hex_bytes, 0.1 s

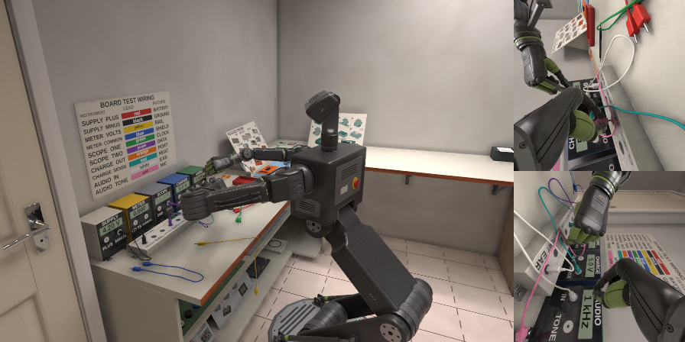R -261 525 1508, -81 55 22, -44 -31 -84, 0, tips 15 42 124, 17 54 126, 6 44 68, -10 41 60, -22 41 55. L -280 603 1376, -76 60 26, -27 7 -96, 0, tips 13 -35 124, 16 -55 125, 6 -45 63, -11 -43 56, -22 -42 51. Base. Camera 665, -1 32 95, 100 2 0

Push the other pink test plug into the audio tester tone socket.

800800800800800800FFF800800800800800800800800800800800800800800800800800800800800800FFF800800800800800800800800800800800800800800800800800800
